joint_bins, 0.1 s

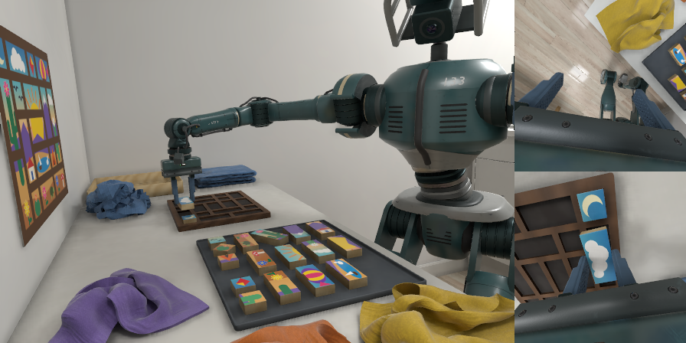R joints 76 85 -81 77 -90 85 -72, 389 -597 66, 0 0 -100, 90 -43 0, 36. L joints 135 58 -110 106 -62 102 -133, 394 282 295, 0 0 -100, 0 -100 0, 110. Torso joints 332. Base. Camera 1042 314 338, -72 -67 -18, -67 74 -6

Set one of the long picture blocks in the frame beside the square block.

126 127 127 127 128 125 128 72 128 128 128 128 128 128 128 255 128 128 128 128
